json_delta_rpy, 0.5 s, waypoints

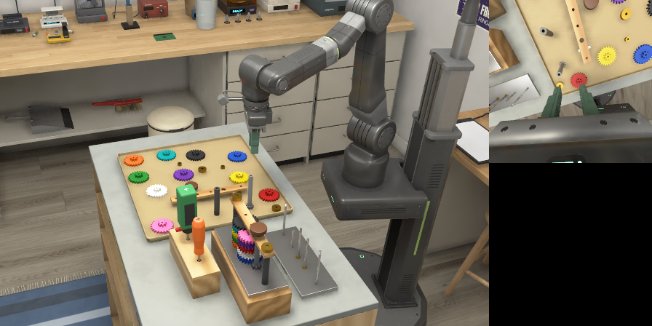R 451 204 202, 0 -1 -100, -1 -100 1, 30. Base. Camera 676 1633 1084, -12 -83 -55, -99 12 3

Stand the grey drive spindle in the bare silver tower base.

{"arm": {"position": {"x": 8.8, "y": 22.5, "z": -52.8}, "rotation": {"roll": 0.3, "pitch": -0.2, "yaw": 0.1}}, "base": {"forward": 0.1, "left": -0.1, "turn_left": 0.0}}
